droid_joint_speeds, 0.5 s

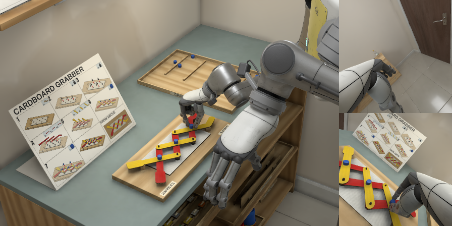R joints -3 26 -41 116 -17 -79 69, 458 -222 63, 2 1 -100, 93 -37 2, 4, tips 16 36 134, 17 63 136, 7 48 73, -11 45 64. L joints 120 137 -102 137 -108 91 -111, 325 507 480, 0 -1 -100, -64 -76 1, 104, tips 9 10 133, 25 -112 135, 6 -113 135, -11 -113 131. Torso joints 914. Base. Camera 345 1254 1159, 10 -81 -58, -99 -10 -4

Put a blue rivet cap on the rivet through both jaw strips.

[0.00, 0.00, 0.00, 0.01, 0.00, -0.02, -0.01, 0.93, -0.002, -0.012, 0.000, -0.001, 0.011, 0.001, 0.000, 0.000, 0.000, 0.000, 0.000, 0.000, 0.00, 0.00, 0.00, 0.00, 0.00, 0.00, 0.00, 0.00, 0.000, 0.000, 0.000, 0.000, 0.000, 0.000, 0.000, 0.000, 0.000, 0.000, 0.000, 0.000, 0.000, 0.000, 0.000, 0.000]
